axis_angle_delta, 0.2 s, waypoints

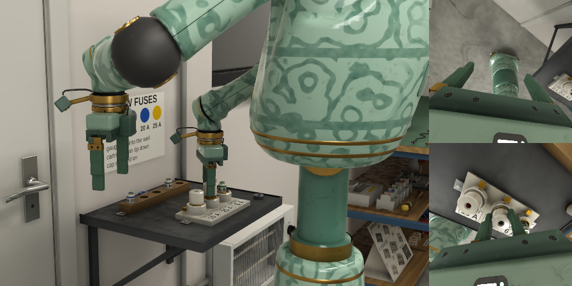R 289 -275 960, 1 -1 -100, 41 -91 1, 35. L 386 143 1096, 0 0 -100, 0 -100 0, 110. Base. Camera -5 1125 1369, 19 -96 -20, -98 -20 1

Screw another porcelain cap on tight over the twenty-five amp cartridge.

right position: -0.1 0.1 0.1; rotation: 0.02 0.01 -1.00 1.1; gripper: 2.4
left position: 0.0 0.0 0.0; rotation: -0.56 -0.59 0.59 0.1
